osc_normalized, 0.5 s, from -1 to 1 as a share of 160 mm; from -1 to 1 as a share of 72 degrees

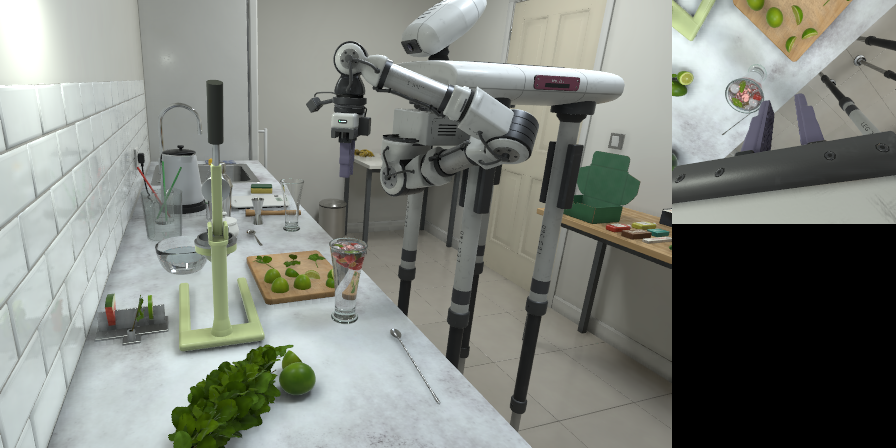R 481 199 1203, -1 0 -100, -53 -85 1, 26. Base. Camera 803 1094 1376, -31 -90 -30, -95 31 4

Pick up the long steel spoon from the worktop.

[-0.045, 0.794, -0.264, 0.004, -0.007, 0.442, 0.54, 0.000, 0.000, 0.000]
